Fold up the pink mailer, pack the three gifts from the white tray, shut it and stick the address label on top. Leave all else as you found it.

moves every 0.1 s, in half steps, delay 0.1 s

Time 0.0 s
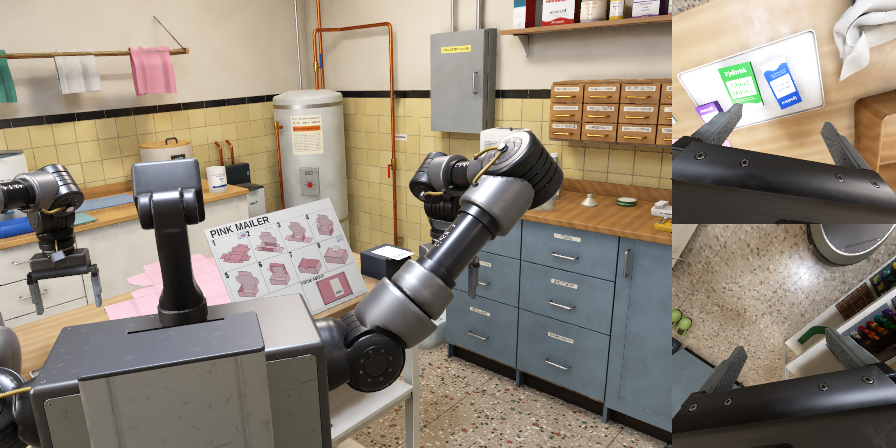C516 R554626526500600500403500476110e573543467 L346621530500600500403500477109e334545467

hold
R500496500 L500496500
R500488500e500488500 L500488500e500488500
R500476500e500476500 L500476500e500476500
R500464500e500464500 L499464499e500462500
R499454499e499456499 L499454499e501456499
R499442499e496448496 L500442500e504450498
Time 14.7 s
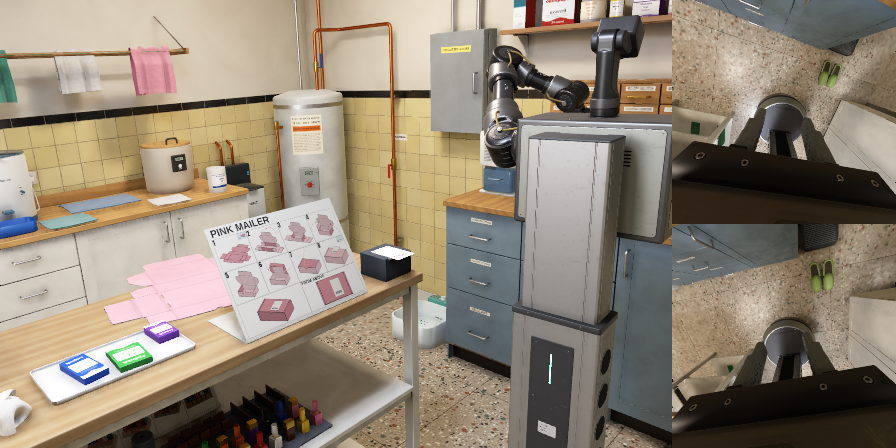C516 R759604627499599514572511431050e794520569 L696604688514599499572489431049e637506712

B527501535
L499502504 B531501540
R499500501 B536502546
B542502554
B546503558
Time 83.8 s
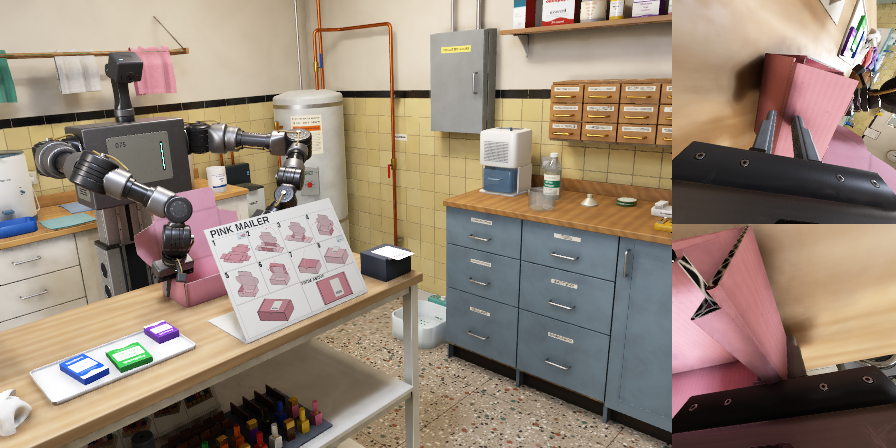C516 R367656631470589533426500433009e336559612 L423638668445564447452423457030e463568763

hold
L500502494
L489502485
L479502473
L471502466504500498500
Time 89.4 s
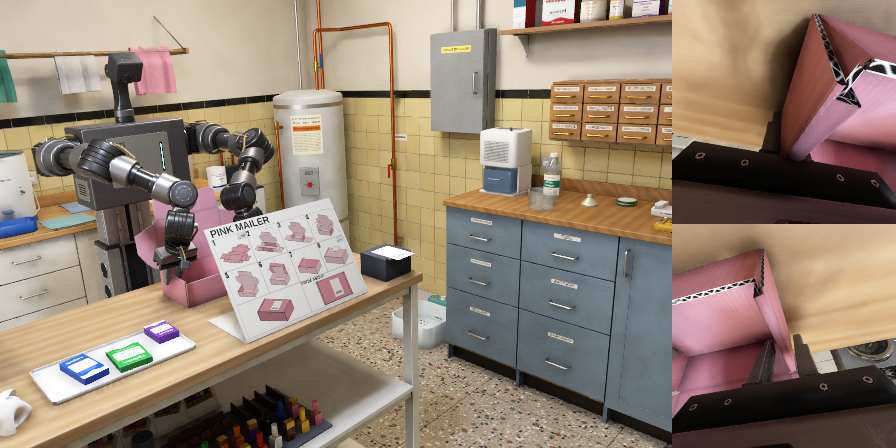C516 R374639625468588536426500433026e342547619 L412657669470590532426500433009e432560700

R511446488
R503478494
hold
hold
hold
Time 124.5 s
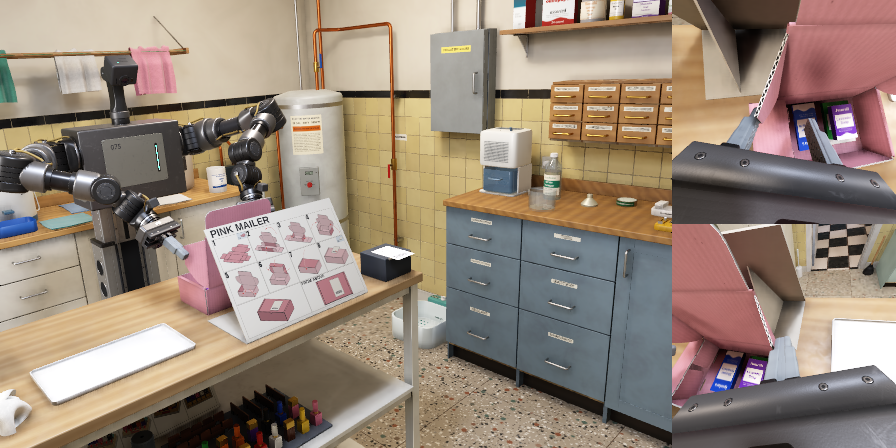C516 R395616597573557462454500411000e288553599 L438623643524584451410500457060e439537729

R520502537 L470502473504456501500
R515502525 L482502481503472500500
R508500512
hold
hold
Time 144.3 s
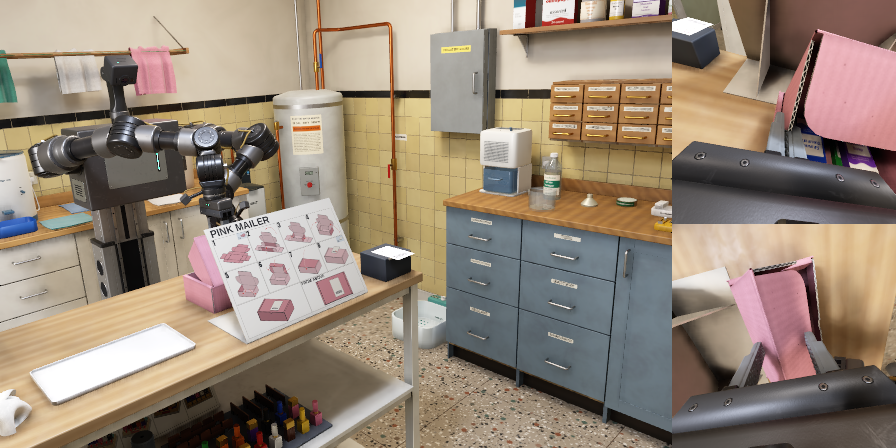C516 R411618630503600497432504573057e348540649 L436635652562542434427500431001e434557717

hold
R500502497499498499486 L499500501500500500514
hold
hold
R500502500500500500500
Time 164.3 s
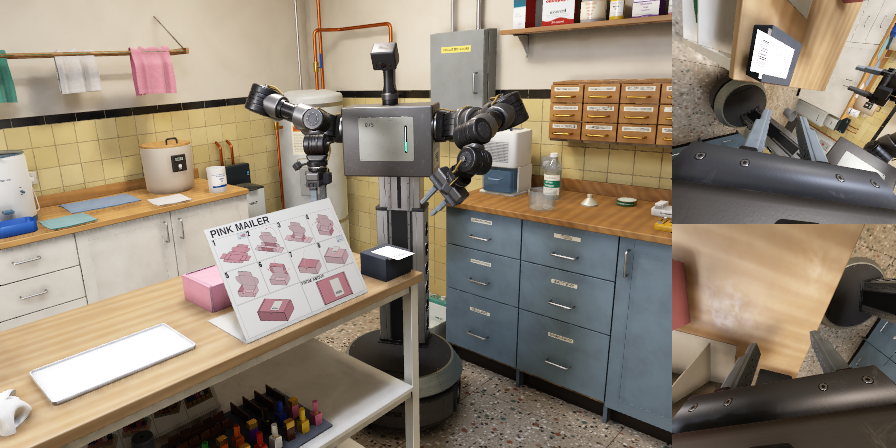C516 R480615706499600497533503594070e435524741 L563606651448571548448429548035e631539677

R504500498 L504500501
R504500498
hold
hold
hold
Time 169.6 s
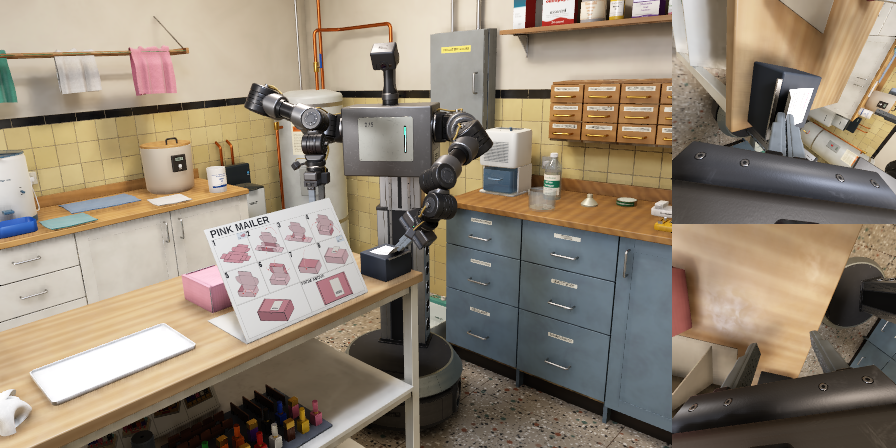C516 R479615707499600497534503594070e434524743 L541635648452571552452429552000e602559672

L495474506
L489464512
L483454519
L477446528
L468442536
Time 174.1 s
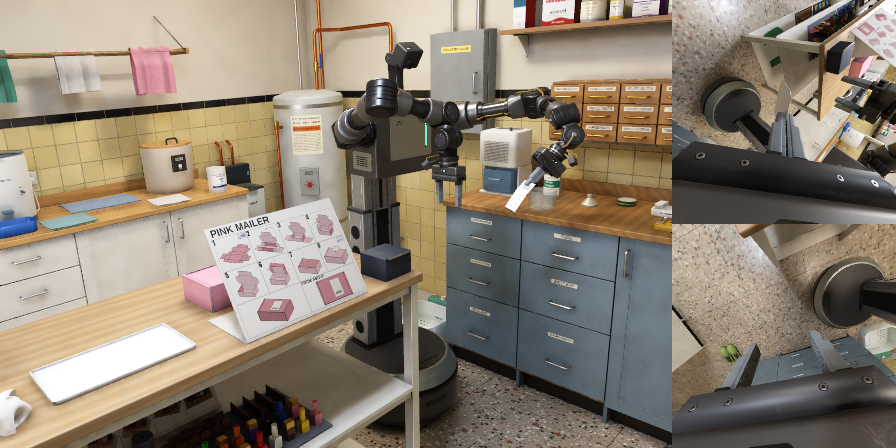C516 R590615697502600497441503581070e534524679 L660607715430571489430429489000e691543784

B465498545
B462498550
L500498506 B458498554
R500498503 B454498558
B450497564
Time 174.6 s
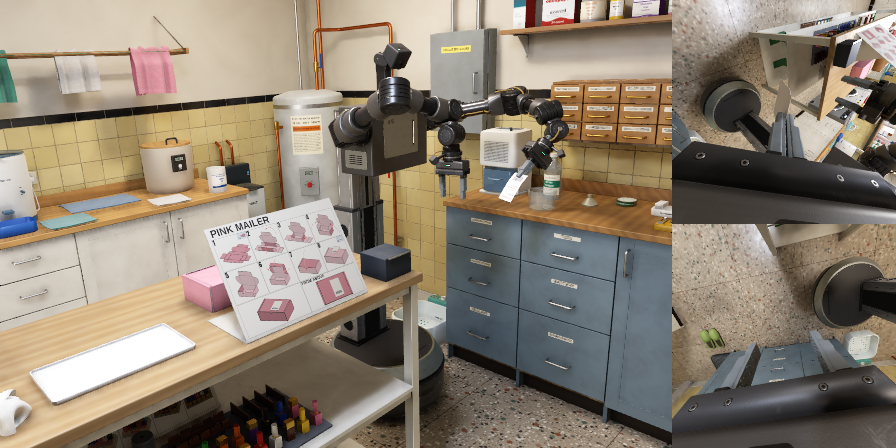C516 R598615722502600498427503569070e545524693 L664607752433571477433429477000e682543823

B447497569
B445496572
B442496575
R499500501 L499498501 B440496577
B438495579
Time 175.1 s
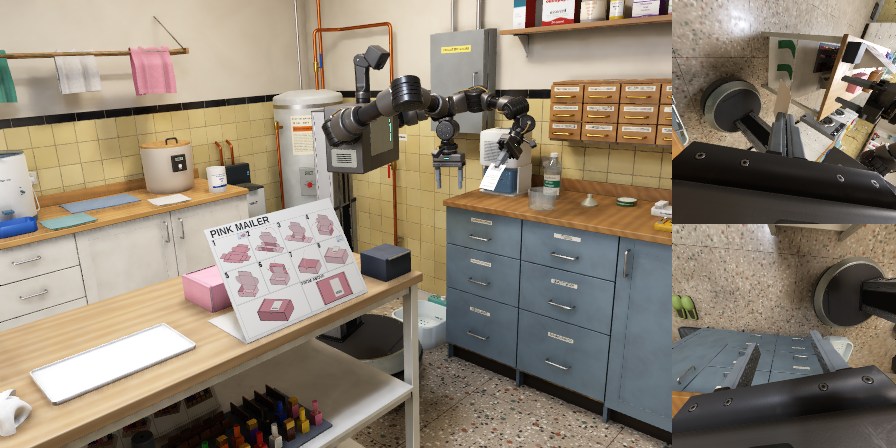C516 R601615764503600498410503544070e560524723 L655607811443570458443429459000e649543889

B437495582
B436495583
B434494585
B433494587
R497498500 B433494585
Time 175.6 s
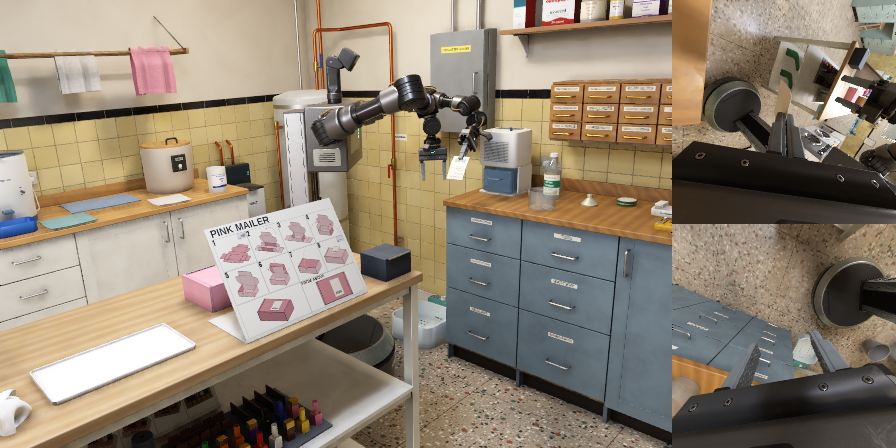C516 R591616807503600499401503514070e565524756 L627607870459571442459429443000e597542941

L496498499 B433494585
B434494585
B434494583
B435494583
B436494581
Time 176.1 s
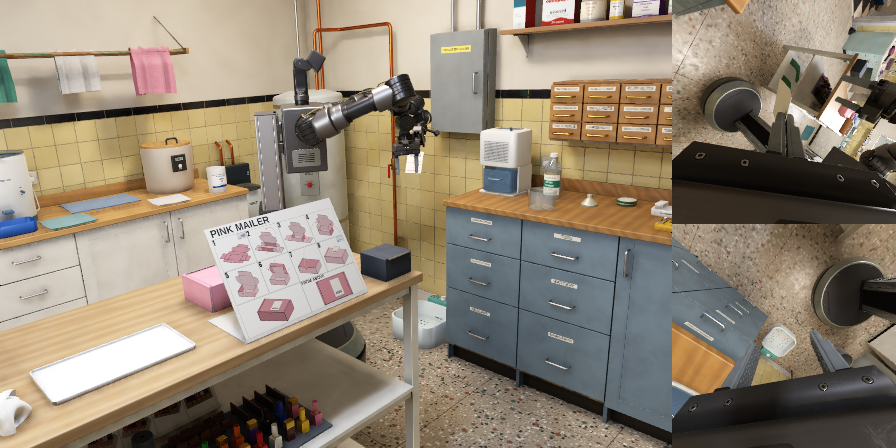C516 R570615843503600500401503485070e560524782 L587607912477571433477429433000e544543970

B439495578
B439495576
B443495572
L503500497 B444496569
B448496564
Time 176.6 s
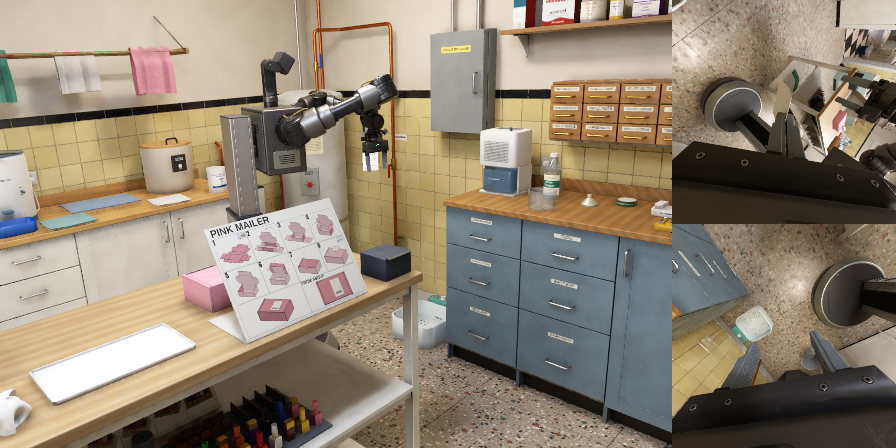C516 R535615873503600501411503454070e544524815 L529606944500571429500429429000e463543985

L503500497 B450497561
B454497557
R503500497 B457497552
B461498548
B464498542
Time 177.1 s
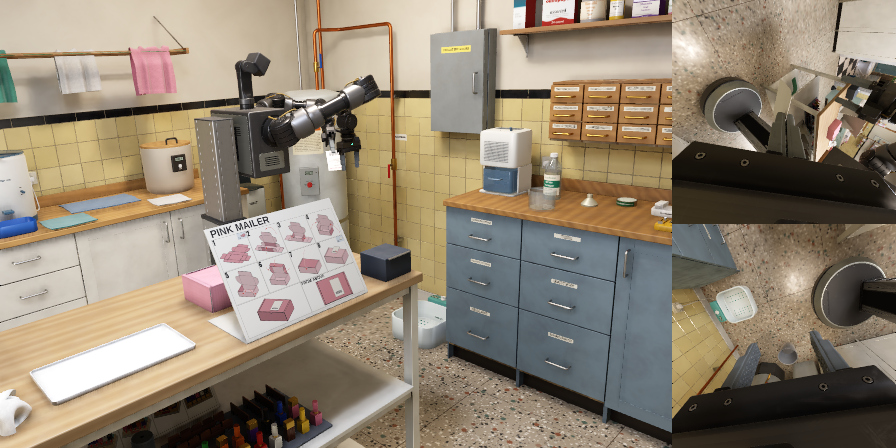C516 R507615886503600502424504436070e528524832 L485606955516571431515429431000e412543980

L503500497 B468498537
B473499531
B477499524
R504502498 L506502500 B481499520
B486499515
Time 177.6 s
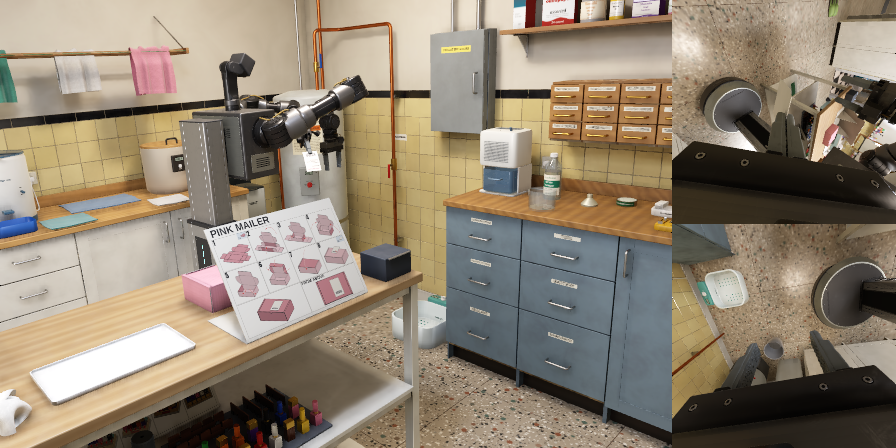C516 R491615890503600503432504427070e519524839 L461606955524571433523429433000e387543973

L504500498 B491500510
B495500505
B496500502
B493500497
B485500491
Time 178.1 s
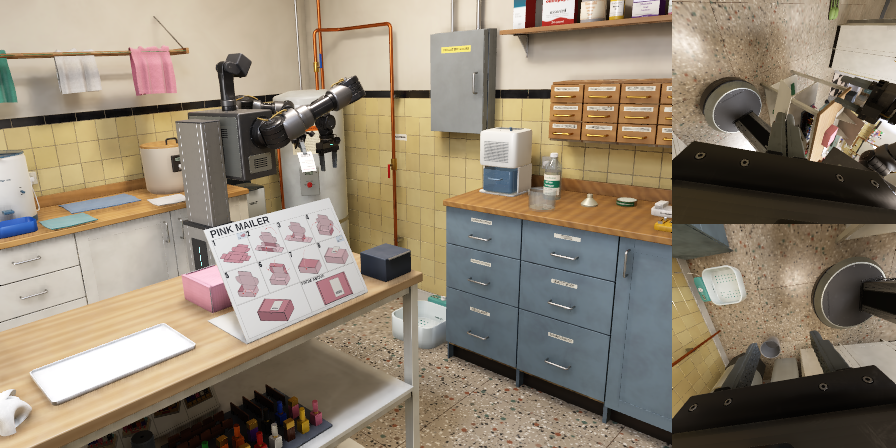C516 R487615890502600502433503425070e515524839 L456607954525571434525429434000e379543969

B476500484
R495496493 B467501475
R497496492 B459501467
L501498493 B452502463
B446502460
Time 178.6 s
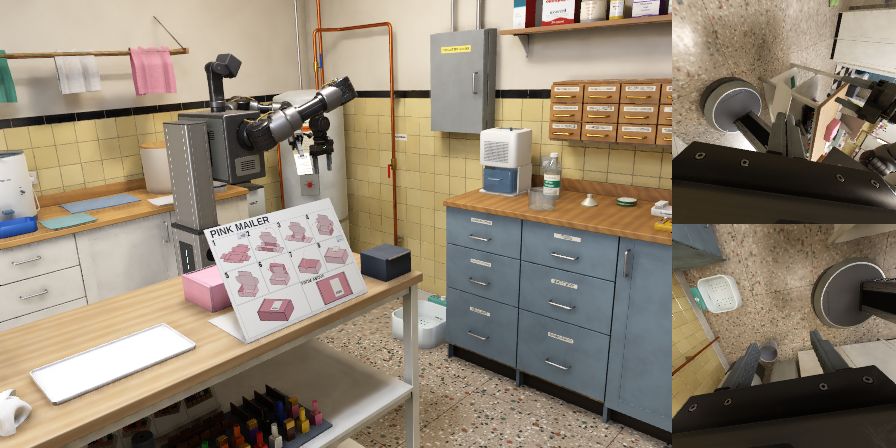C516 R478615867502600502428503431070e503524815 L452606934520571432520429432000e377543955

B441503456
R497498497 B436504454
L497496497 B432504453
B430504454
B428504453
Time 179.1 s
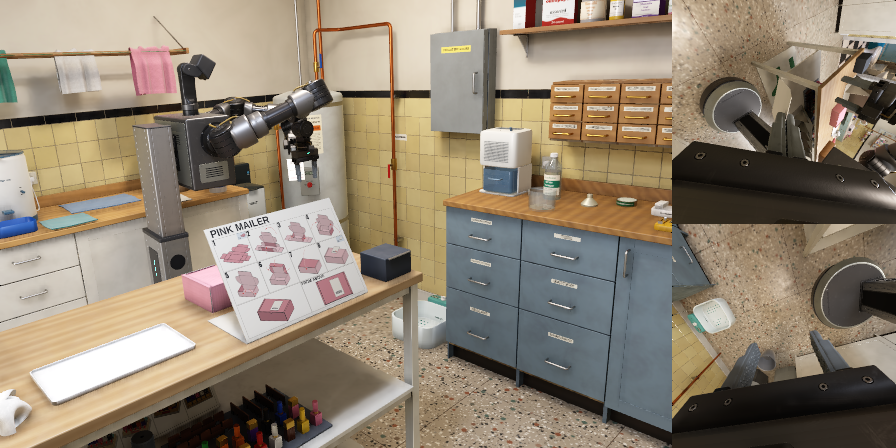C516 R462615831503600502419503442070e481524780 L445606901510571430510429430000e374543935

B427504453
B428504455
B430504456
B432504458
B436503462
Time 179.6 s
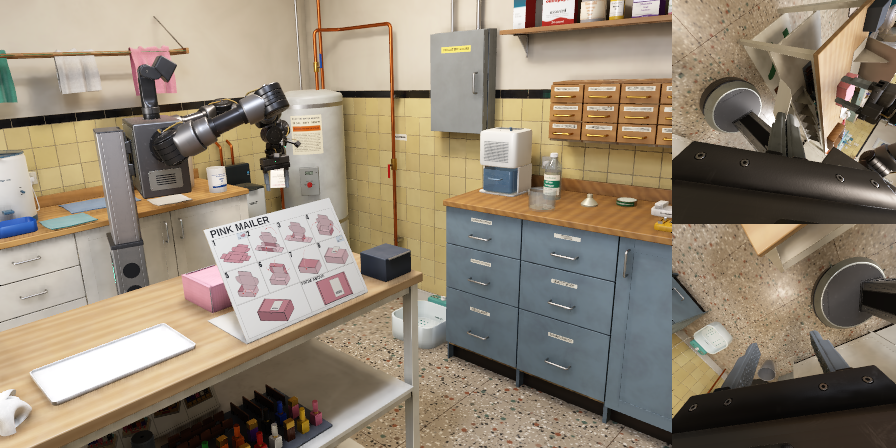C516 R433615790503600502410504457070e444524737 L429606862498571429498429429000e366543908

R500500503 B441503465
B447503468
B453502472
L503502503 B460502478
L502502504 B468502482
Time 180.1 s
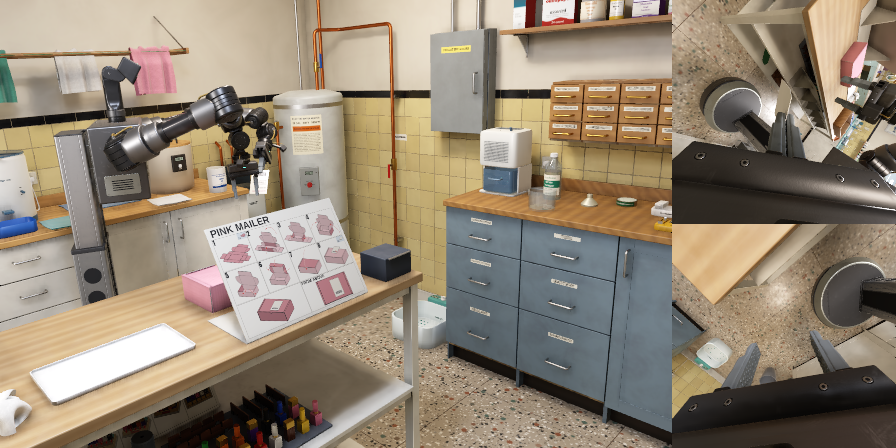C516 R405615762504600501405504469070e404524704 L411606834488571430488429430000e353543885

B476501486
R504502504 L502502504 B484501493
B493501496
B499501495
B502501487
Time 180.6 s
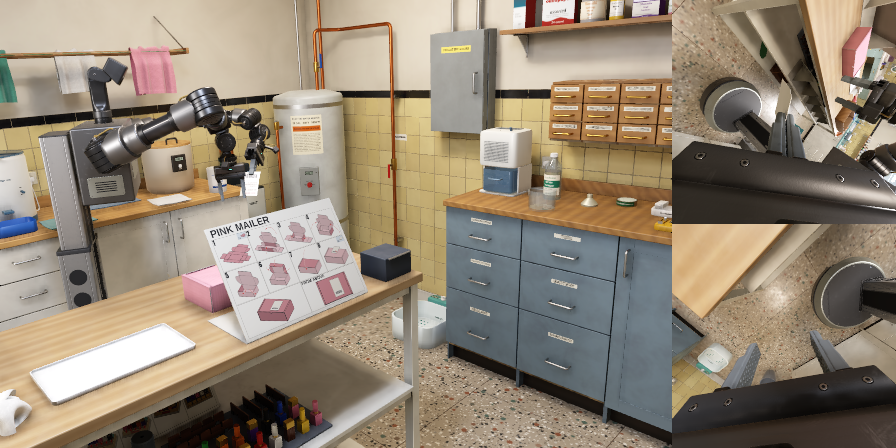C516 R398615757504600501404504472070e395524699 L405606829487571431486429431000e349543882

B504501477
R500500494 L501498493 B506501467
B507501459
L501500496 B508501451
R500500497 B509501444
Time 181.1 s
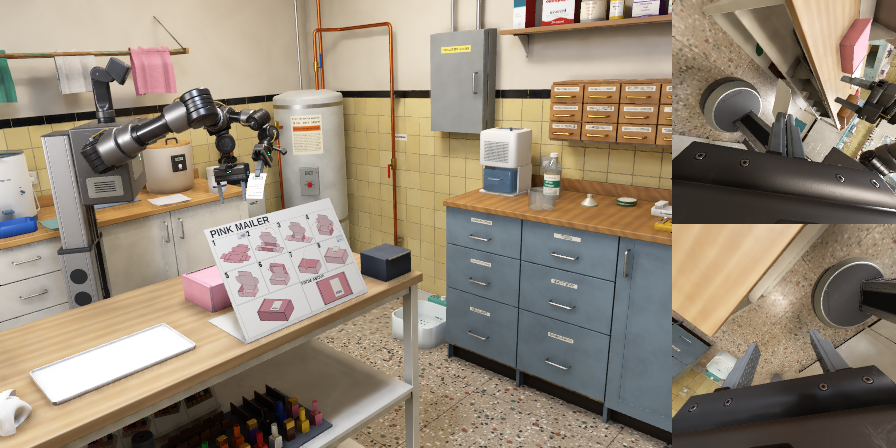C516 R400615743504600500401504484070e390524686 L416606813478571433478429433000e366543872

L501500499 B511500437
B512500430
B513500425
R500500497 L500500497 B514500420
L500500497 B515500416
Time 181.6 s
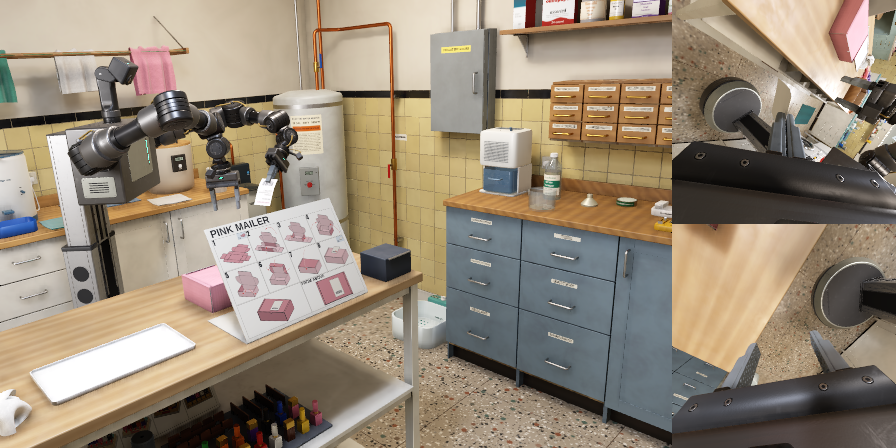C516 R398615716503600500400503505070e378524665 L429606781464571439464429439000e390543853

B515500412
B515500410
B516500409
B516500411
B515500411
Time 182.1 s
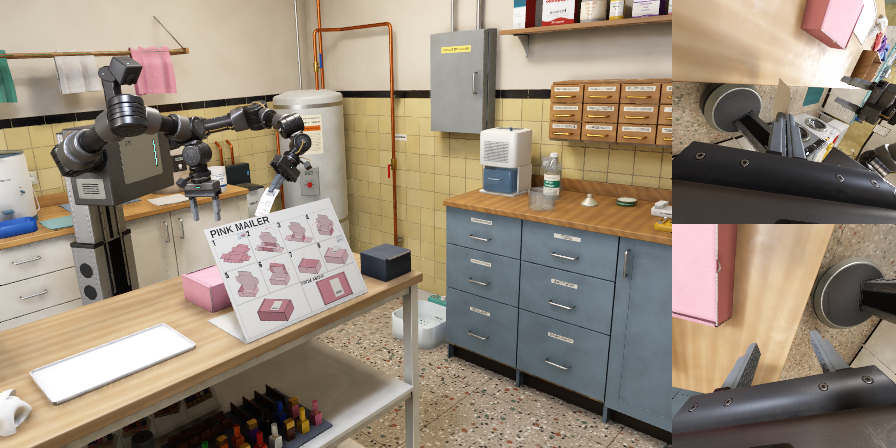C516 R387615682503600499406503535070e353524640 L436606734448571452448429453000e419543815

B515500414
B514500419
B513500423
B512500429
B511500437
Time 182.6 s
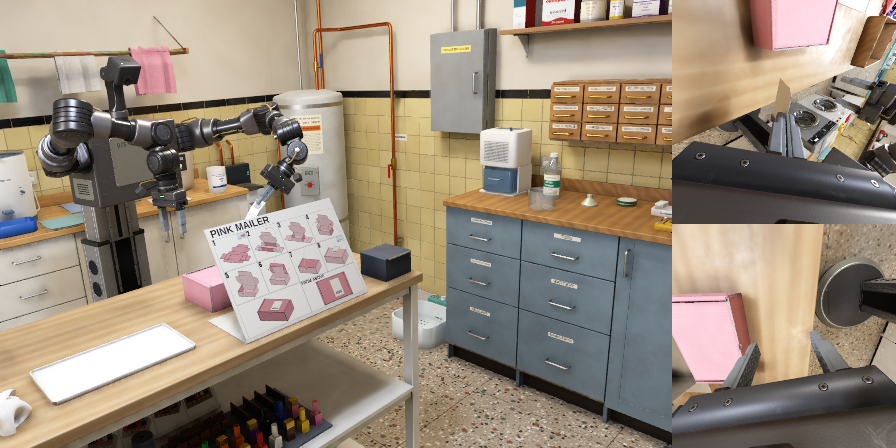C516 R366615653503600498421503561070e317524621 L428606688436571470436429470000e437543766

L500500503 B510500445
B509500455
B507500464
L502498504 B505500473
R502498504 B503501484
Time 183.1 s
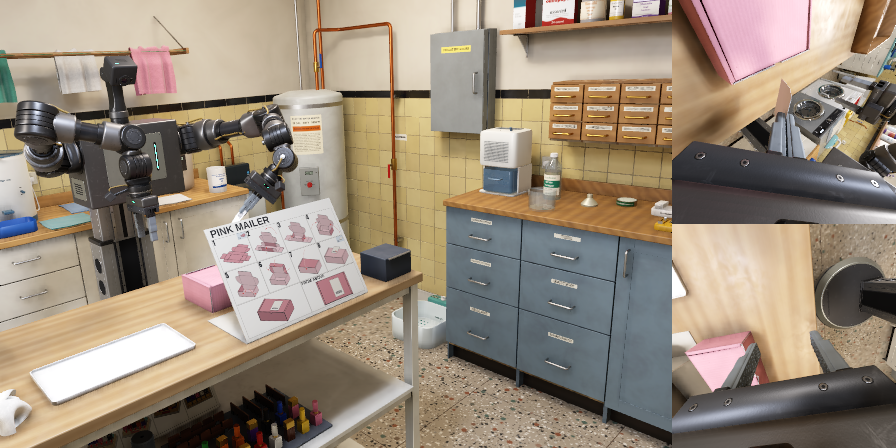C516 R352615641502600498431503572070e299524617 L419607666432571480432429480000e440543742

R503498503 L502498504
L502500504
hold
hold
hold
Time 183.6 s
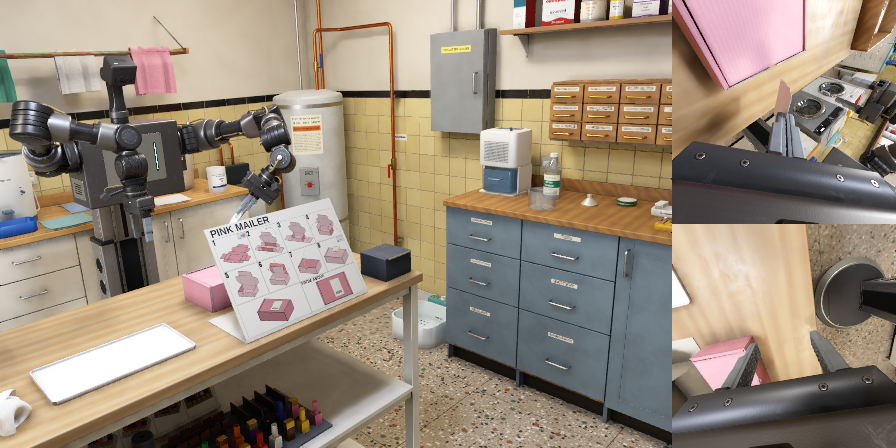C516 R351615640502600497432504573070e298524617 L419606666432571481432429481000e440543740

hold
R499500501
hold
hold
hold
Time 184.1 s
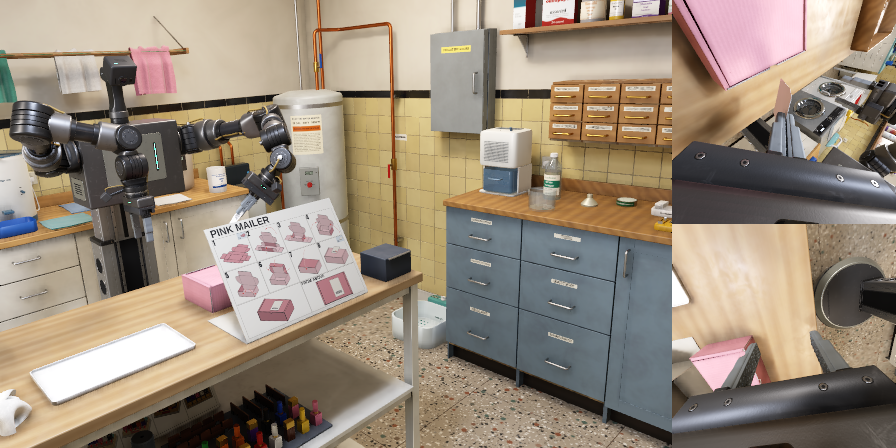C516 R351615640502600497432503573070e298524617 L419606666432571481432429481000e440543740

hold
R511504488491476495464 L495490493518484489500 B500500500
R524510476483452490500 L491482486534466480500
R534512469475434486500 L489472479544450470500
R535514464474430484500 L490470478545442465500
R538514464475426483500e490506493 L495468476542436463500
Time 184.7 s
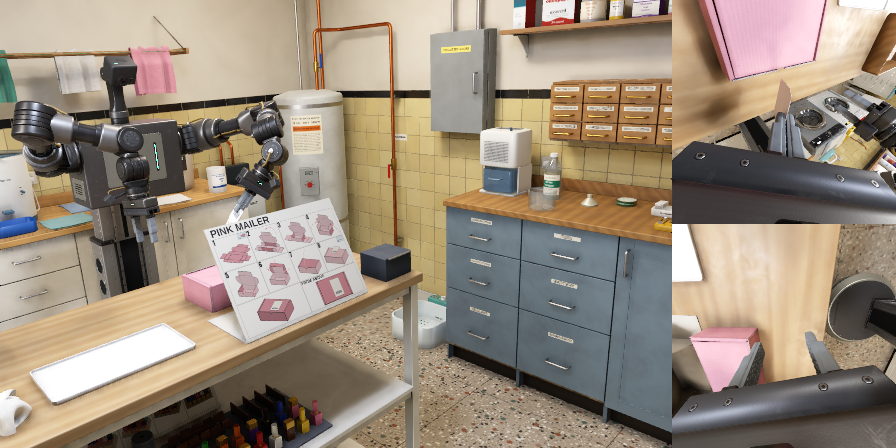C516 R356617637510599490416514552050e299525617 L417604663444581483431443456000e438538737

R539514466475428483500e482512487 L497472476535432462500e455440467
R541512467474428481500 L502478474525428461500e455436475
R540512468472426483500 L504482474515426460500e455442475
R538512470472426483500 L507492471504424460500e461462475
R540512471474426481500 L506500467495424461500e462472474
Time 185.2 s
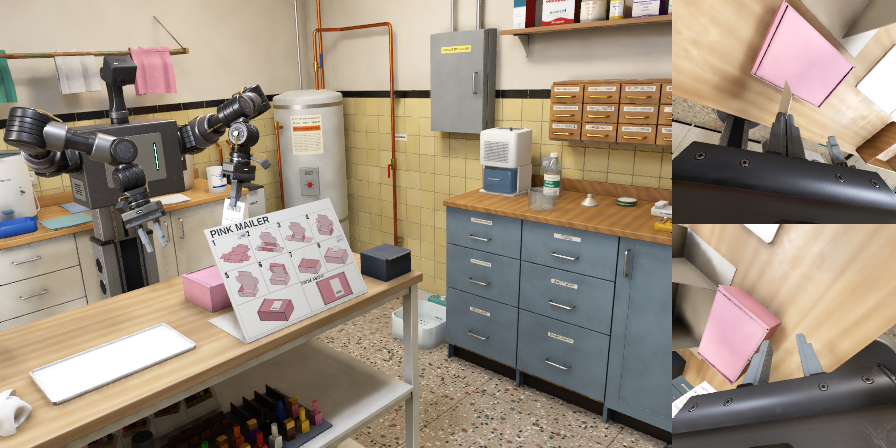C516 R365620628533593481406531489034e295529613 L417598657483597485460479411000e427524730

R541514470474428481500 L505514464484424464500e469488472
R540512468474428481500 L504522460473426467500e474504469
R538512473472426483500 L498536458463428472500
R538510475475426483500 L494544456454432477500
R538510475475426483500 L485552454443438483500
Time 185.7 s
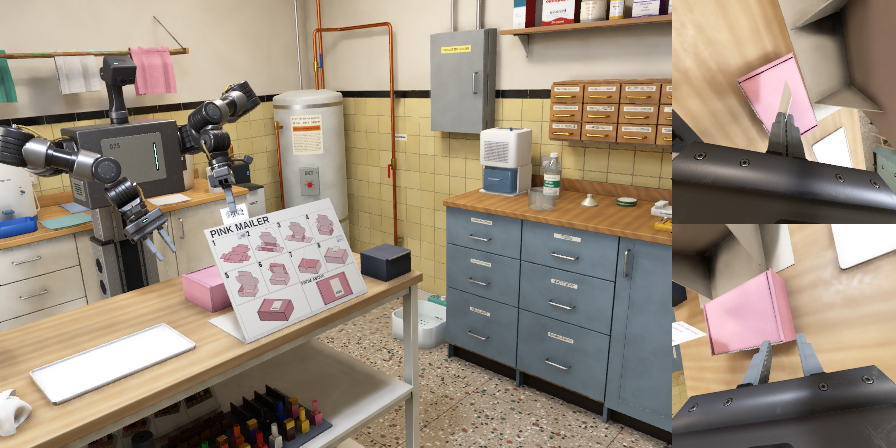C516 R376624621556582491442532425034e283541606 L418602647528591471518465408000e419525721

R537512474474426481500 L479558454437446489500
R536514476474426481500e493532493 L474556457437454495500
R536514476474426481500e507522498 L474548463445466498500
R534512477475426483500 L482528478465480500500
R533512479475428483500
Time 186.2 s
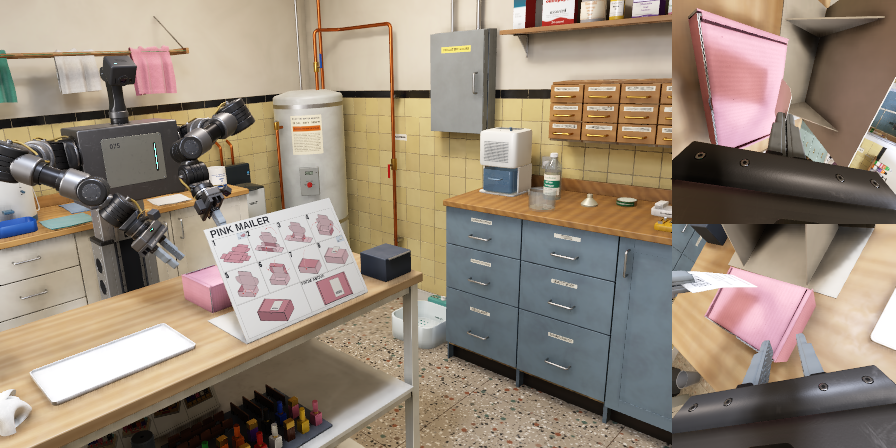C516 R385627614566574513502516401034e283548605 L413615637550569448545428448000e414538711

R529512480477432484500
R525510482478440485500
R515506489487462491500 L501500501
R507502495
R500500500499498499500
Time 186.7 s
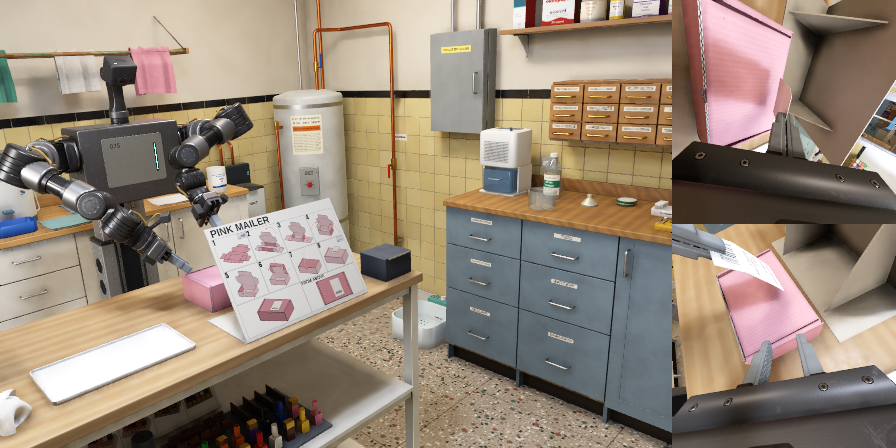C516 R391629610563570532547498412034e291551607 L412615636551567446546426451000e414538711

L499500501499500499500
hold
hold
hold
R531498520501500501500 L497526506496500496500
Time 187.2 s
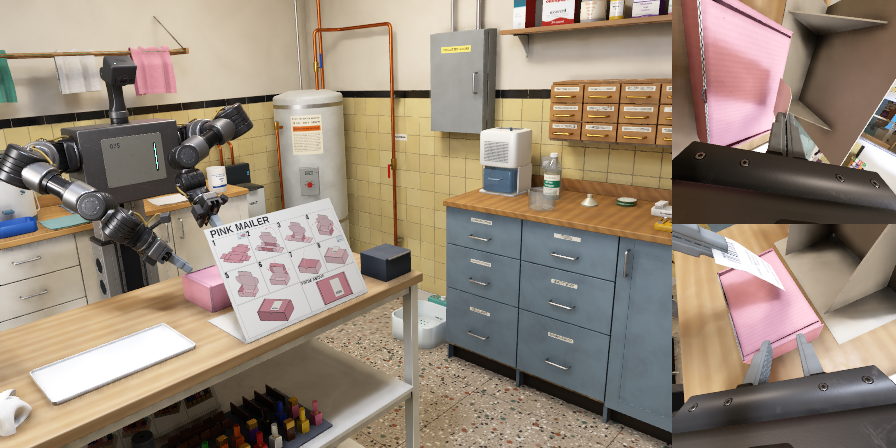C516 R391629610564570532548498412034e291551607 L412616636551567446546425451000e414539711

R562498542503500503500 L492554512491500492500
R584498560504500504500 L488576516490500491500e485554478
R588498561503500506500 L491576516490500491500e480556477
R586498560503500506500 L491568513491500492500e482554481
R581500557 L492556509
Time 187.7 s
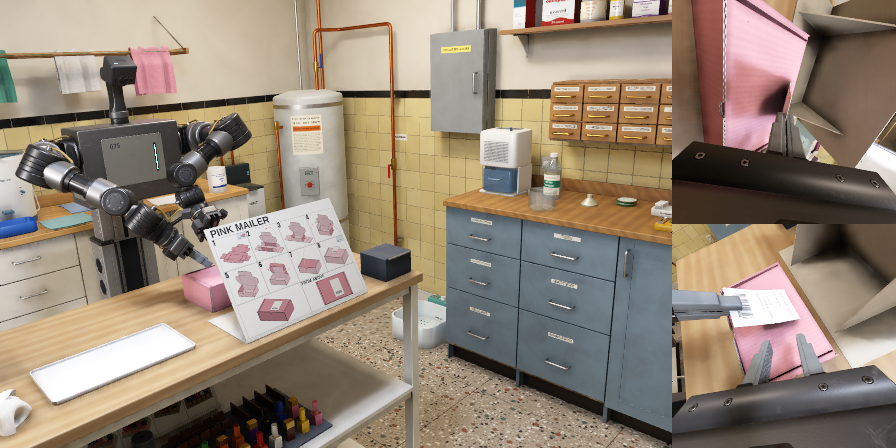C516 R407629621561571535548501412034e308553614 L411630639555559442541420457000e411551707

R565520548501502501500 L495542506
R544540532501502501500 L499528504
R523546516 L500516503
R509536505
R500528500
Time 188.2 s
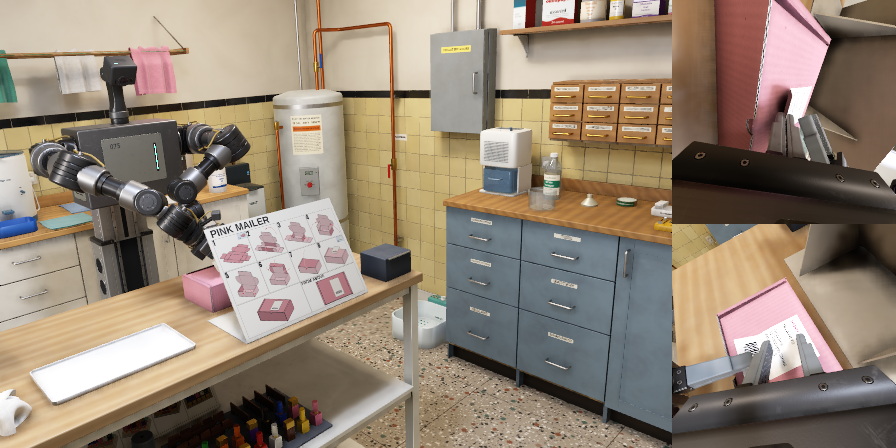C516 R419635630560572535547504412034e318559620 L410637640556558440540418458000e411556706

R499524499499500499500
R500516497490500491500
R500514500482500484500
R499512499485500487500
hold
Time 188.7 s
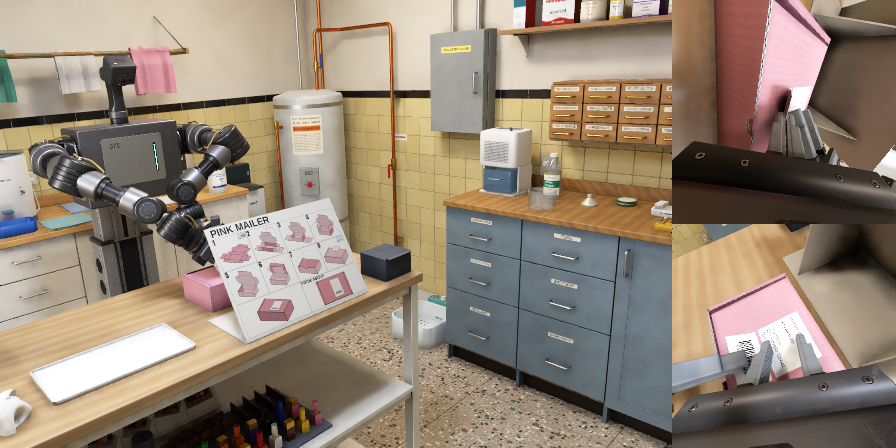C516 R419638630565569531547495412034e316562619 L410637640556557440539418458000e411556706

hold
R500514500
hold
L500502500501500501512
L500500500
L500498500
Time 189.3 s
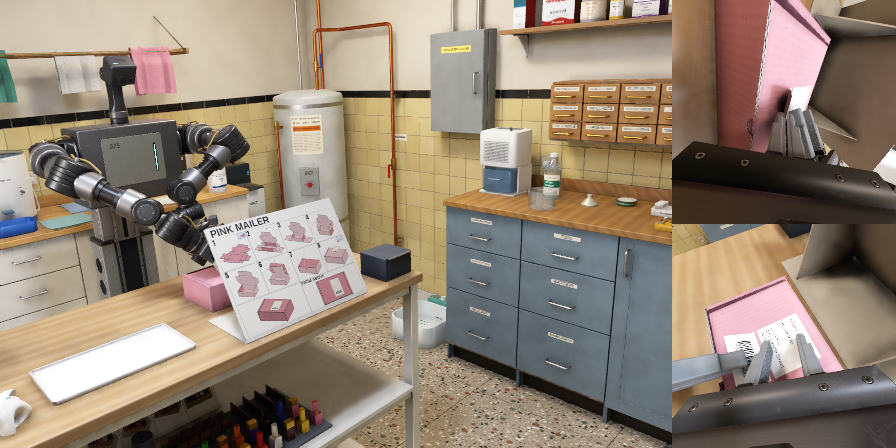C516 R419638630567568530547492412034e315562618 L410638640556557440539418458005e411556706

L497498503
L490496508501500501500
L484492515504500504500
L481488521509500508500e499474501
L479484529512500511500e494454500
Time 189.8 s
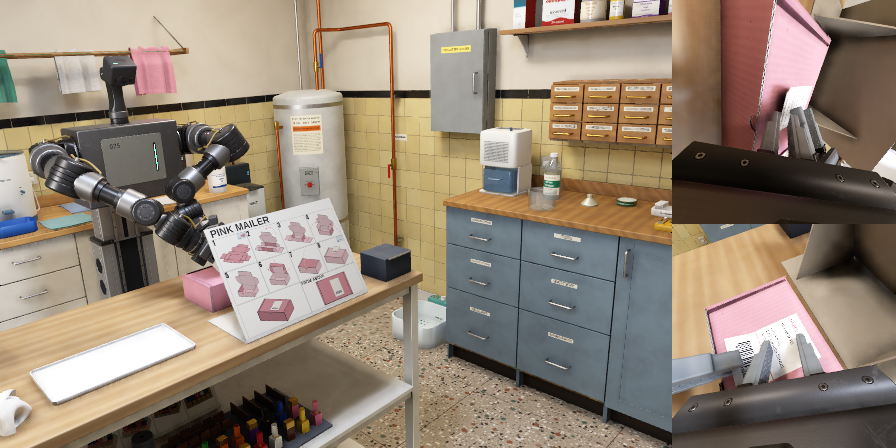C516 R419638630567568530547492412034e315562618 L408637642556559441540419457011e410555706

R497506500 L488478537516500515500e508440512
R496492502 L504468547519500517500e534436534
R489480509 L533460559521500522500e565436562
R481472524 L560456571522500523500
R469484537 L580456578522500520500
